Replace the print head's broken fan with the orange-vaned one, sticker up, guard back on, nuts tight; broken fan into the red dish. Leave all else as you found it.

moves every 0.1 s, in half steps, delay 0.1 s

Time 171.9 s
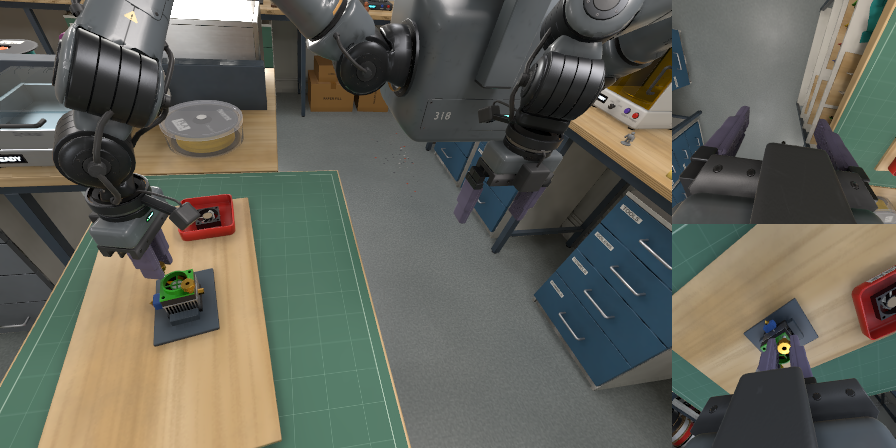C544 R441604330500600500506500600019e456491393 L575585353500600500401500485094e644487370

R499508498500508500500
R499506498498546501500
R499504498498586501500
R499504498500606500500
R499504498498610501500
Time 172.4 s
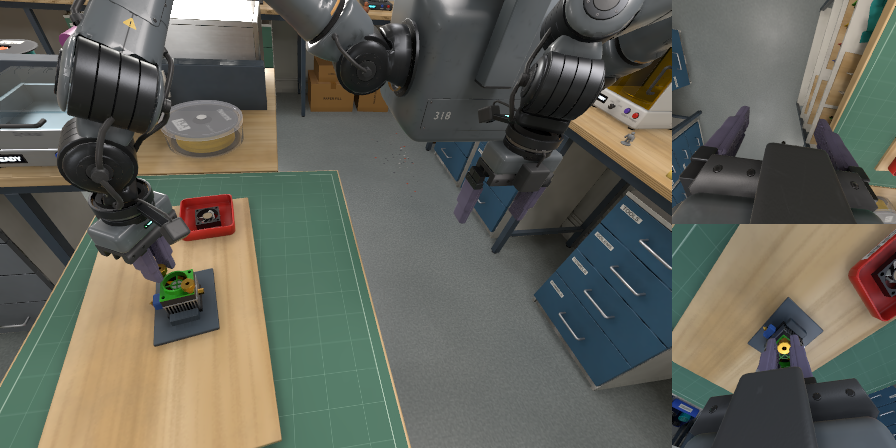C544 R441605331500600500539500592019e453494394 L575585353500600500401500485094e644487370

R499504498498610501500
R499504498497610500500
R499504498498610501500
R499504498500610500500
R497504500500610500500
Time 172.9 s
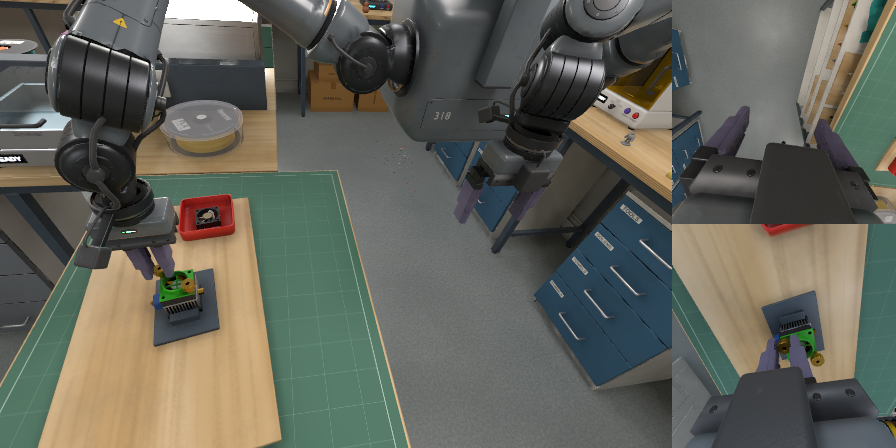C544 R441605330500600500599500514019e446502398 L575585353500600500401500485094e644487370

R497504500498608501500
R497504500498608501500
R497504500500610500500
R497504500500610500500
R497504500500610500500e496506501
